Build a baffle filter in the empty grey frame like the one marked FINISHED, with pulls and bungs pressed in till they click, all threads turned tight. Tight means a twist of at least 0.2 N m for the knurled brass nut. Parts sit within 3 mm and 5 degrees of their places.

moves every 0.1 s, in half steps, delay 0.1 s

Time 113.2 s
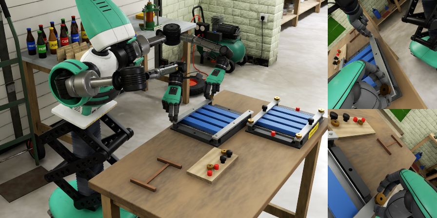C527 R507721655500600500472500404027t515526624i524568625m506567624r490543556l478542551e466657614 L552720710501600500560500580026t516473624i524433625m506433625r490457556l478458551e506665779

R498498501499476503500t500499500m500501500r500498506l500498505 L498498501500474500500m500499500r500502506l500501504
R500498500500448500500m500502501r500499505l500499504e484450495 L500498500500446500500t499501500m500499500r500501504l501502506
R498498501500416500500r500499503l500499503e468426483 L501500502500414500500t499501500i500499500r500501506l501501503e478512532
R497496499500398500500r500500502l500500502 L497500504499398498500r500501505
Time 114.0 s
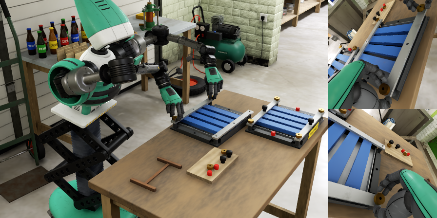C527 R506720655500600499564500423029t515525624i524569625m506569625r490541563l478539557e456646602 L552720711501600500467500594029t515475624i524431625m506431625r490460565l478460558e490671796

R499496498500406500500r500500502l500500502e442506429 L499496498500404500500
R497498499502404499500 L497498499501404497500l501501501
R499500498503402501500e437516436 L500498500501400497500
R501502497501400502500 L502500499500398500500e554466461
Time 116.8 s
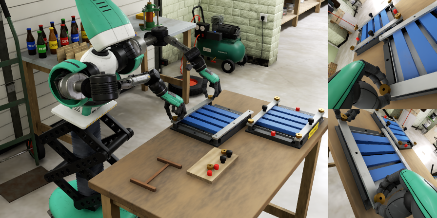C527 R506721655500600500597500477017t515531623i524563625m506563625r490542557l478541551e447651588 L552720710501600501417500556017t516469624i524437625m505438625r490459557l478459551e488673797

R502500499500594500500e559492573 L501500502498592501500r500499499
R502500499500594500500 L501500502499594503500r499498499
R500498500498596501500 L501500502501598502500
R500500500498602501500e543512570 L500500500501602502500t499483495
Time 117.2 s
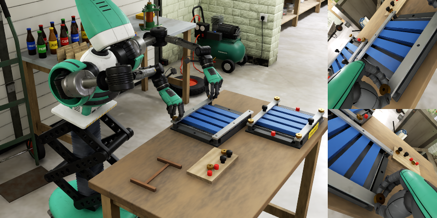C527 R507721655500600500566500424017t515531624i524563625m506562625r490542556l478542551e456650599 L552720710501600500464500593017t516469624i524437625m506438625r490458556l478458551e490672796

R502500499500606500500e534510566 L500498500499606503500e563468444
R502498499500604500500t502515495i499493498m500493497r500501499 L502498499499606503500t499487496i499508498m500506498
R500498500500580500500t501506498i500497499m500497499 L502498499499582503500t499495499i499503499m500503499
R500500500500548500500t501500500i500501500m500500499r500499500e512526514 L499498498501552502500t500501500i499500500m500500499e534484457
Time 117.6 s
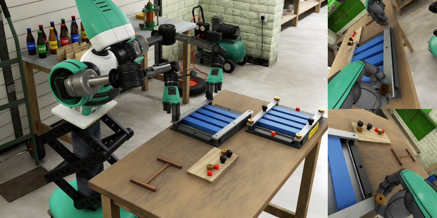C527 R507721655500600500494500400017t514531624i524563625m506563625r490542556l478542551e464654613 L552720710502600500539500592017t517469624i524436625m506437625r489457556l478458551e501666785

R500500500500522500500t500499500i500501500m500501500r500499500 L499498498501526502500t500502500i500499500m500499500
R500498500500508500500t501499500i499502500m500501500 Lt500502500i500499500m500498500
Rt501498500i500502500m500502500 Lt500502500i500498500m500497500
Rt501497500i500503500m500503500 Lt500503500i500497500m500496500
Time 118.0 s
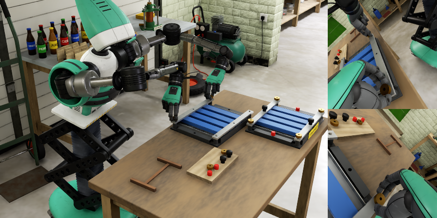C527 R507721655500600499471499404022t514528624i524565625m506565625r490542556l478542551e466657615 L552720710501600499560500580022t517472624i524434626m506436625r489457556l478458551e506664780

hold
Rm500502500r500500502l500499501 Lt499502500m500497500r500501502l500500503
R500500500500496500500t500499500i500501500m500502500r500498503l501498503 L498500501500496500500r500502506l500501504
R498500501500484500500i500501500r500499506l501498505 L498498501500484500500t499501500m501499500r500501504
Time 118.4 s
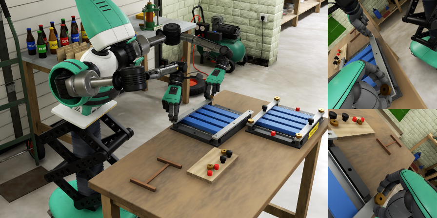C527 R507721655499600499471499404027t515526624i524568625m506568625r490542557l478541552e466657615 L552720710501600500559500580028t516474624i524431626m506431625r490458557l478458553e506664780

R498500501500466500500r500499504l500500504e489470492 L498498501502466499500t499501500r500501506l501503504
R500498500502434499500i500501500l500500502e475432491 L498498501502434499500l501502503e461514550
R497498499500406500500r500500502l500500502e464434474 L498500501500406500500r501502503l501501503
R497496499500396500500t500499500r500500502 L496496500499396498500r500500502
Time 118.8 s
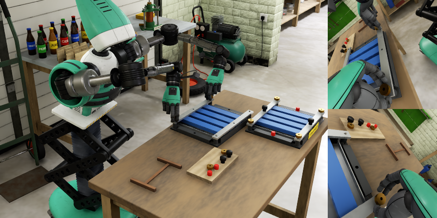C527 R507721655500600500499500400029t515525624i524569625m506569625r490540562l478540556e463651613 L552721710501600501535499594029t515475624i524431626m507431625r490459564l478461557e501666786

R497500499500396500500r500500502 L496500500499396498500r500500502l501500502
R499498498500400500500t500499501r500500502l501500502 L501498497499400498500
R499500498500404500500r500500502 L499500498500404500500
R499500498502406499500 L499500498500404500500
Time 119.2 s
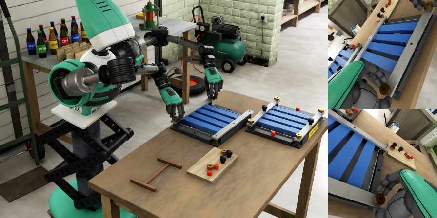C527 R507721655500600499569500428030t515524624i524569625m506569625r490540564l478539558e455645601 L552720711501600501460500592029t515475624i524431626m507431625r490460566l479461560e489673796

R497498499502408499500r500500501e440508428 L500498500499406498500
R499500498500406500500 L500498500499404498500e520486487
R499500498500402500500 L500498500502400499500
R501498497503402501500 L499498498502400499500e557454454
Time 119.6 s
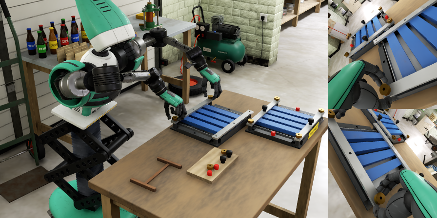C527 R506721655500600499600500490030t515524625i524569625m506569625r490540566l479539559e443647586 L552720710500600499410500544029t515475624i524431626m507431625r490460566l479461560e489673797

R501502497503412501500 L499502498502410499500
R504498498502422499500 L502500499502420499500
R504500498502426499500e494518488 L501502502503424501500e552458436
R504498500503426501500e503570480 L501502502503424501500
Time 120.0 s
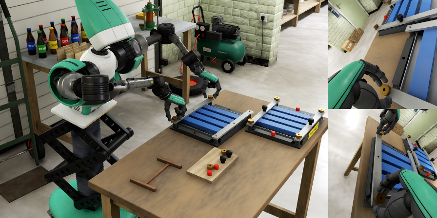C527 R506721655500600499584501555030t515524625i524569625m506569625r490540566l479539559e435652578 L552720710501600499402501478029t515475624i524431626m507431625r490460566l479461560e500665787

R503498501503426501500e516610483 L500498500503424501500e543466432
R498504496501418502500t500506500i500496501m500496501e526602498 L502502499501418502500t500496500i500506499m500505500
R501498497500406500500 L502496499501406502500
R499502503500412500500t500505500i500495500m500495500 L498500501501412502500t500496500i500505500m500505500e532490431
